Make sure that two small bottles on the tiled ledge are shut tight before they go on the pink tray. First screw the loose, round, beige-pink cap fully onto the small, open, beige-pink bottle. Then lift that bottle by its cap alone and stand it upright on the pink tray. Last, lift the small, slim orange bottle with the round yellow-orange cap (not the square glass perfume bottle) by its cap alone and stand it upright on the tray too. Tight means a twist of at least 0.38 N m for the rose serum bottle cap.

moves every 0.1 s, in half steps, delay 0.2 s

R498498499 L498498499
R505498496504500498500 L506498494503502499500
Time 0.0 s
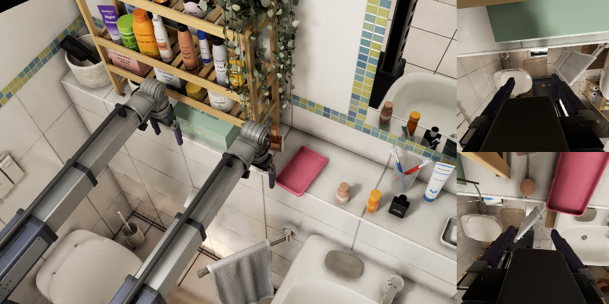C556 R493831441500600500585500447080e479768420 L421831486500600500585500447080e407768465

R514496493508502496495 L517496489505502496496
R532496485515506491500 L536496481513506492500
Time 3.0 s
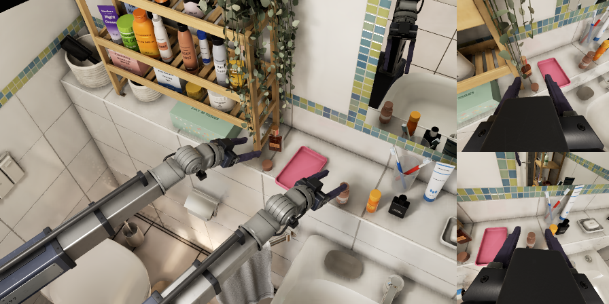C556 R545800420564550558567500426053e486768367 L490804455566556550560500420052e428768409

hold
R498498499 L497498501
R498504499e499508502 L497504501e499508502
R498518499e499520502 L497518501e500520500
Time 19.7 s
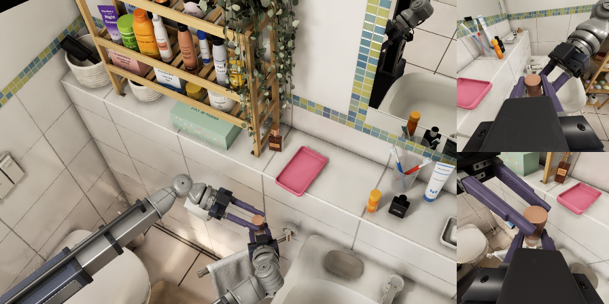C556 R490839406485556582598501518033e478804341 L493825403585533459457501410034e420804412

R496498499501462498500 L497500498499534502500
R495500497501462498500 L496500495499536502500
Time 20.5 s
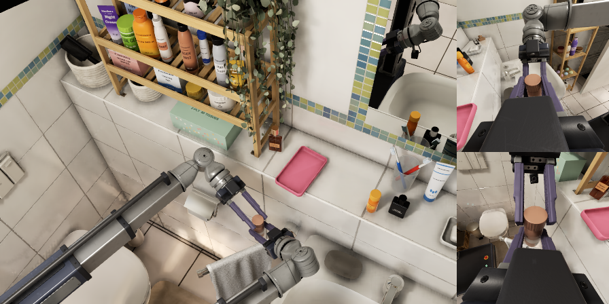C556 R488839406447556564577501563033e500804352 L492825402558533426421501439034e437804431

R495498497501464498500 L492500497501534503500
R495498497501468498500 L493498496499530502500
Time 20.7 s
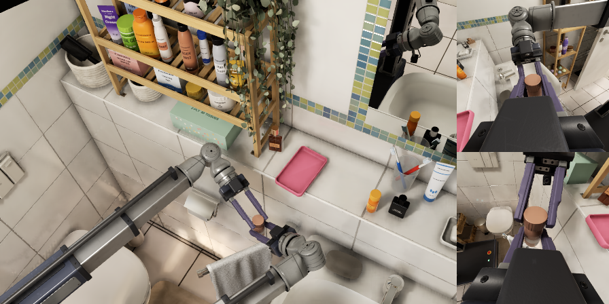C556 R488839406440556557569500572033e505804356 L492825402550533420415501447035e442804435

R496496499500478500500 L495498497500522500500
R497496501500488500500
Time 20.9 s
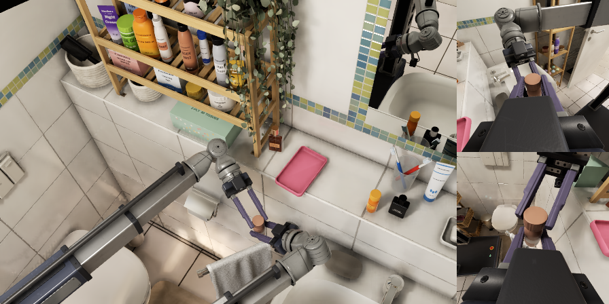C556 R488839405435556551561500579033e508804359 L491825402542533415410500456034e446804438

hold
L497498493
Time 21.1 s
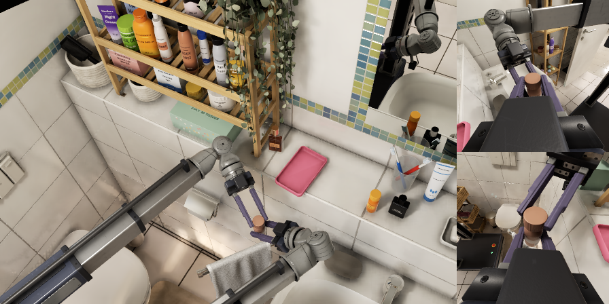C556 R488839405433556549558499581033e509804361 L491825402539533414409500459034e448804439

hold
R496498502500498500521
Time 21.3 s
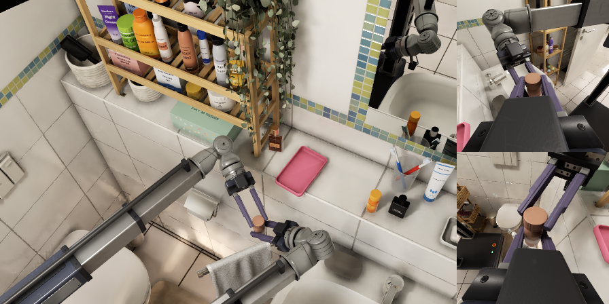C556 R488839405433556548558499582033e509804361 L491825402539533414409500459034e448804439

hold
hold
hold
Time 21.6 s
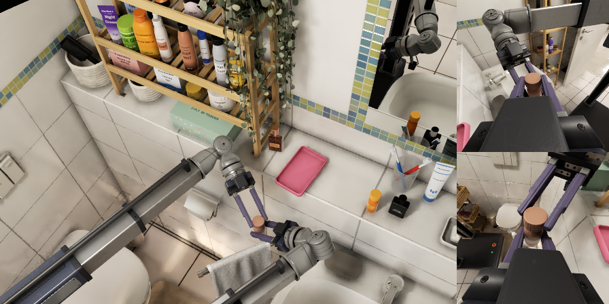C556 R488839405433556549558499581035e509804361 L491825402538533414409500460034e448804439

hold
L497498501500500500500
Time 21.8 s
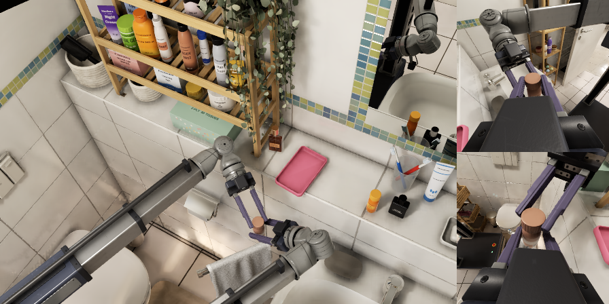C556 R488839406432556548557499582053e509804362 L491825401537534413408500461034e449804439

R499496497
R507496493500502500500
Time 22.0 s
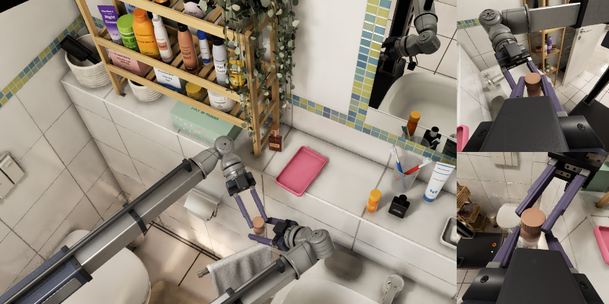C556 R488839406432556548557499582054e509804362 L491825401537534413408500461034e449804439

R519498486500508500500 L499496502
R537498476500514500500 L500492507498494499500
